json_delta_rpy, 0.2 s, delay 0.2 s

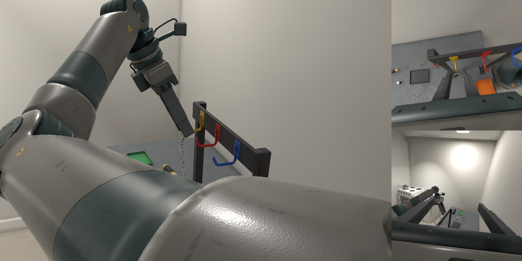R 475 123 1634, 57 82 -7, 82 -57 0, 128. L 667 563 1288, 30 -36 -88, -78 -63 0, 30. Camera 18 326 1551, 89 29 -36, 32 -95 4

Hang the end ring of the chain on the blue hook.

{"left": {"position": {"x": -25.3, "y": -6.9, "z": 1.0}, "rotation": {"roll": -0.1, "pitch": 0.0, "yaw": -0.1}, "grip": 0.21}}
